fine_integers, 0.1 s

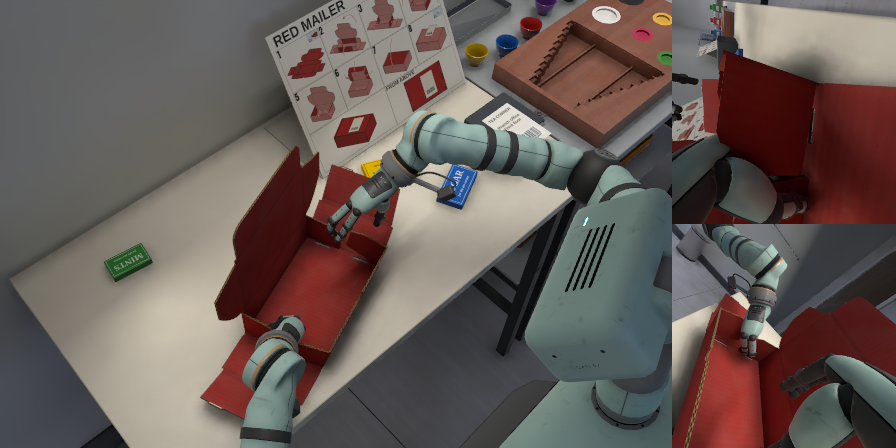R 541 -90 129, 14 18 -97, 23 95 21, 70, tips 13 -2 105, 17 79 107, 4 81 105. L 537 116 17, 60 12 -79, -16 99 3, 0, tips 15 -29 105, 17 -39 104, 3 -38 103. Base. Camera 34 432 1116, 44 -41 -80, -69 -72 -1
54109,-9012,12923,3755,29889,3004,6950,1277,-186,10490,1741,7918,10704,354,8131,10526,53730,11622,1663,-1855,24799,1043,0,1454,-2892,10501,1743,-3900,10440,254,-3797,10306,0,0,0

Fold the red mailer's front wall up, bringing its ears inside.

54979,-10000,12048,1477,30231,2212,6814,1277,114,10490,1741,8718,10504,354,7631,10526,53945,11732,548,-1822,24379,1164,0,1609,-5539,9338,1602,-2498,9647,375,-3401,10068,-1,-10,0
